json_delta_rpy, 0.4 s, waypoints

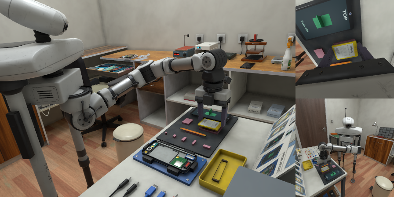R 760 -53 39, 0 0 -100, 82 -57 0, 73. Base. Camera 601 -732 419, -9 92 -38, 99 7 -9

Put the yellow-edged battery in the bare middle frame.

{"arm": {"position": {"x": -107.2, "y": -93.8, "z": 23.0}, "rotation": {"roll": 0.2, "pitch": 0.5, "yaw": 0.0}, "grip": 0.65}, "base": {"forward": -0.1, "left": 0.1, "turn_left": 0.0}}
